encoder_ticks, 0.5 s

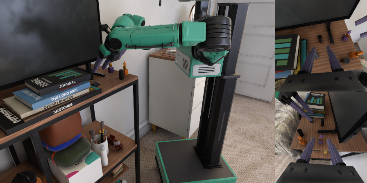R joints 71 40 -45 113 -110 76 19, 476 13 984, 57 54 -62, 69 -73 0, 44. L joints -38 122 39 92 -42 49 -36, 542 162 972, 45 -49 -74, -74 -68 0, 39. Torso joints 607. Camera 459 937 1219, -9 -90 -43, -99 11 -2
2852,2509,1534,3335,792,2912,2267,44,1618,3434,2487,3093,1565,2607,1636,39,607

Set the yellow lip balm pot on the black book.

2763,2619,1545,3413,855,2907,2209,47,1783,3107,2453,3155,1458,2876,1465,39,607
